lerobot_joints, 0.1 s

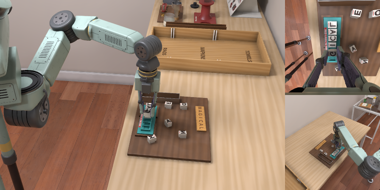R joints -66 111 78 118 66 91 -122, 627 18 83, 0 0 -100, 92 -39 0, 25. Torso joints 619. Base. Camera 332 -954 852, 22 79 -57, 96 -27 0
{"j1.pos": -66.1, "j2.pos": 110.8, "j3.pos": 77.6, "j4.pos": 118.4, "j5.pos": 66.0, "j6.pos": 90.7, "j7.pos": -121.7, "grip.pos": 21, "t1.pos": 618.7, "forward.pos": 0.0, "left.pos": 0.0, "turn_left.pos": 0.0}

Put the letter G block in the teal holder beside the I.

{"j1.pos": -66.1, "j2.pos": 110.6, "j3.pos": 77.9, "j4.pos": 118.6, "j5.pos": 66.4, "j6.pos": 90.4, "j7.pos": -121.7, "grip.pos": 15, "t1.pos": 618.7, "forward.pos": 0.0, "left.pos": 0.0, "turn_left.pos": 0.0}
